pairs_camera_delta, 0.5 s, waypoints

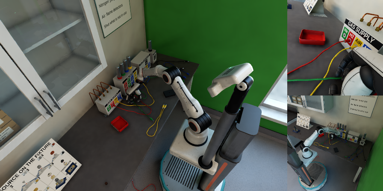R -80 68 1571, 17 87 46, -95 26 -14, 10, tips 24 44 155, 25 89 157, 9 62 105, -14 57 97, -30 55 85. Base. Camera 2049, -7 -67 -73

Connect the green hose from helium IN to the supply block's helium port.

position x=+24 y=-17 z=-54 rotation rx=-0.2 ry=+0.1 rz=+0.0 grip=-1 thumb thumb_x=+0 thumb_y=+1 thumb_z=+1 index index_x=+0 index_y=+0 index_z=+0 middle middle_x=+0 middle_y=+0 middle_z=+1 ring ring_x=+0 ring_y=+0 ring_z=-2 little little_x=+0 little_y=+0 little_z=+0 | base forward=+0 left=+0 turn_left=+0.1
